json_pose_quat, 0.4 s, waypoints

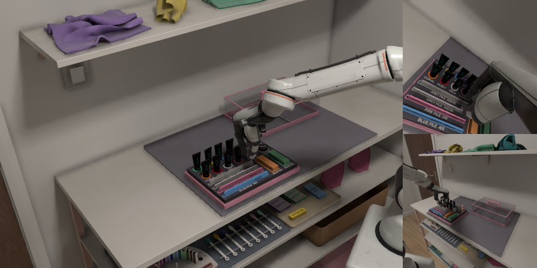R 559 7 121, -1 -4 -100, 86 -51 1, 3, tips 21 49 177, 22 84 178, 9 62 106, -14 58 93, -30 55 84. Base. Camera 47 1097 931, 45 -72 -52, -86 -51 -5
{"arm": {"position": [0.559, 0.007, 0.121], "rotation": [0.016, 0.867, 0.497, -0.015], "gripper": 0.003, "thumb": [0.021, 0.049, 0.177], "index": [0.022, 0.084, 0.178], "middle": [0.009, 0.062, 0.106], "ring": [-0.014, 0.058, 0.093], "little": [-0.030, 0.055, 0.084]}, "base": [0.000, 0.000, 0.000]}

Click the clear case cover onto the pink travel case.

{"arm": {"position": [0.559, 0.007, 0.136], "rotation": [0.015, 0.867, 0.497, -0.016], "gripper": 0.002, "index": [0.023, 0.084, 0.178], "ring": [-0.014, 0.058, 0.094]}}
